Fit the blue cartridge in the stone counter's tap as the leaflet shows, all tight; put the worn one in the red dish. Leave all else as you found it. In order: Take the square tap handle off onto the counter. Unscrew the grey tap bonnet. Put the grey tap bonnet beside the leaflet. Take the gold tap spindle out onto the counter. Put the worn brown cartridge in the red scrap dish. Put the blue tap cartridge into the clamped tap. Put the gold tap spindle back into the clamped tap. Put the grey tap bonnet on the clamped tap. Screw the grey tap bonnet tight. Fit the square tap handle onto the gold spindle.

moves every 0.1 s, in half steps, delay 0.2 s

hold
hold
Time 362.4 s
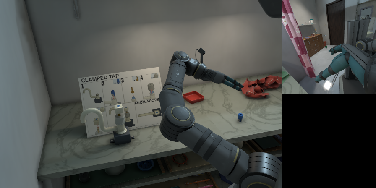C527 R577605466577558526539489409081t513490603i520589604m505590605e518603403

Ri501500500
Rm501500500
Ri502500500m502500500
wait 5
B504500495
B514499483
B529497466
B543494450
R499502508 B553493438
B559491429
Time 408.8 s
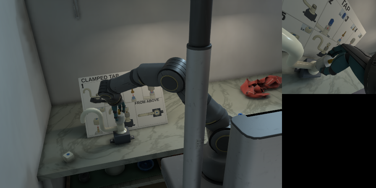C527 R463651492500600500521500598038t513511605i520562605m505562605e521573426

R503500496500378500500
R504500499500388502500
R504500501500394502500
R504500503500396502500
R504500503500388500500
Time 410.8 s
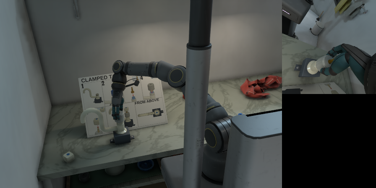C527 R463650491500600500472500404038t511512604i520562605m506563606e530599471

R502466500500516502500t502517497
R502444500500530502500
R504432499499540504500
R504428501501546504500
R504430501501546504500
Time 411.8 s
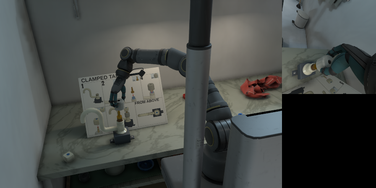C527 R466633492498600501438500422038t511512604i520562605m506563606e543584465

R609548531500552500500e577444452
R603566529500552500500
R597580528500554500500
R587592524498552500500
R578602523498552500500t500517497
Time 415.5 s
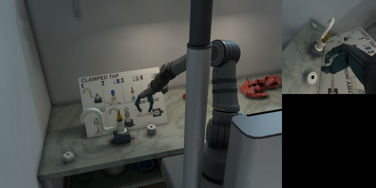C527 R491647499495599487402497519027t513519605i520558606m506558606e560567446

R381456469475532507500t501507498i499496499m499496498
R399500474477530507500t500501500i500501500m500500499
R422538481479526505500i500502500m500502500
R453562489485518506500
R477574495m500501501
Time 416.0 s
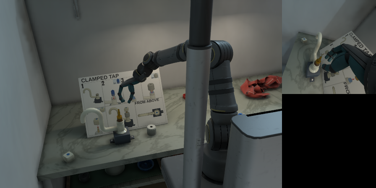C527 R470633494487595472408499540017t513524604i520554605m505554604e553567445

R492568499
R498556500
R502536500500502500500
R502520500
hold
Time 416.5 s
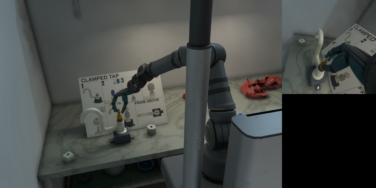C527 R463646492482593467412500547022t513522605i520556605m505556605e551571453

hold
hold
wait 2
Rt500505500i500496501m500495500
hold
Rt500505500i500495500m500494500
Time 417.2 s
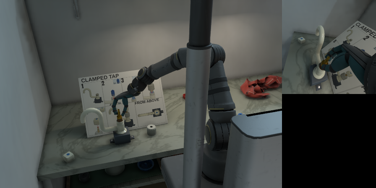C527 R464648492482593467412500548022t513522605i520556605m505556605e551571453

Rt500505500i500493500m500494500
Rt500505500i500493500m500494500
Rt500505500i500494500m500494500
R500498500t500501500i500493499m500494499
Rt500504499i499497499m500498499
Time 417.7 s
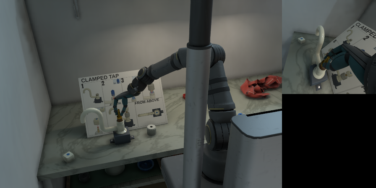C527 R464647492482593467412500548007t513529605i520549606m506548606e551571453

Rt500507497i499497498m500498498
Rt501508497
R502498502
Rt501505499
hold
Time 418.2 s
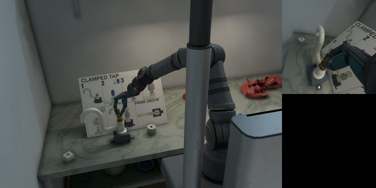C527 R463647492482593467412500548004t512530604i520547606m506546605e551571453

R502496500
R502482500
R503466496
R505458478502502500500
R506462456504502499500
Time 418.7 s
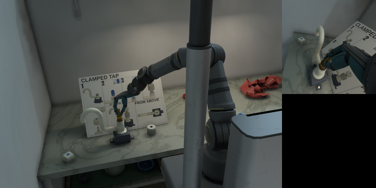C527 R463647492482593467412500548004t512530605i520547605m506547605e551571453

R488482426505506497500
R465504404507506495500
R442532397507508495500
R427554401509508493500t502506498
R421574414509508495500
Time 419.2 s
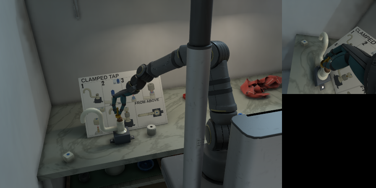C527 R461642481483594470413500550004t512530605i520547605m506546605e550566442

R417590428509508495500
R421604444509510495500
R427612459511510495500
R439608475511508495500
R453598489508506497500
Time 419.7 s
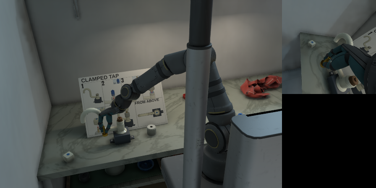C527 R448656467485596475416501554004t513530604i521548605m506546605e539568442

R470578500506506497500
R481562505
R491548505
R497538504
R499524504502500500500
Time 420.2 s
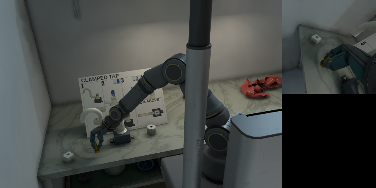C527 R438674464487597480419501558004t513530604i521548605m506546605e522576440

R502514502502500500500
hold
hold
hold
Rt501504499i499497499
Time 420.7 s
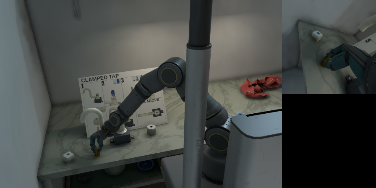C527 R438679465487597482419500559004t513530604i521548605m506546605e519579441

Rt500501500i500499500m500499500
Rt500499500i500501500m500501500
R502496500t500499500i500502500m500502500
R502478500t500498500i500502500m500503500
R504456501t500501500i500499500m500500499
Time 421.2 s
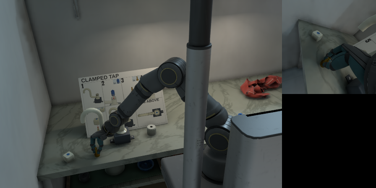C527 R438679465487597482419500559005t513529605i521548606m506546605e519579441

R510436497500502502500t500498500i500502500m500502500
R523426495t500492500i500508500m500509500
R545414494498506502500t500486500i500514500m500515501
R569406496495508503500i499513500m500514500
R587398502494510503500
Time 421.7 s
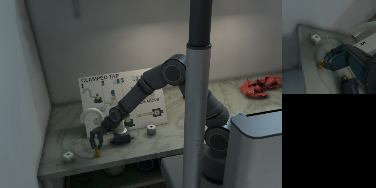C527 R439671464486597482419500559012t513527605i521551606m506550605e523575438

R599400514493510505500
R602406533493508505500
R604416551494508503500
R599430572494508503500
R588446589494508503500
